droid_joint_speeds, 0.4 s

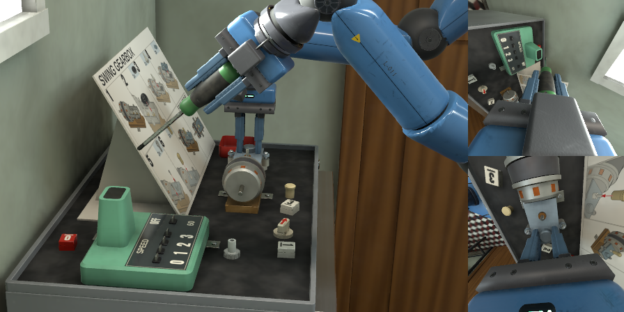R joints -13 42 55 0 -97 99, 654 -78 83, 0 0 -100, 100 9 0, 25. L joints 17 26 112 19 -93 73, 654 319 299, 73 -12 -67, 67 -11 74, 30. Torso joints 845. Base. Camera 428 1333 596, 17 -92 -35, -98 -18 2

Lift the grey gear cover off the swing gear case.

[0.00, 0.01, 0.03, 0.00, -0.04, 0.00, 1.00, 0.00, 0.00, 0.00, 0.00, 0.00, 0.00, 1.00, 0.000, 0.000, 0.000, 0.000]
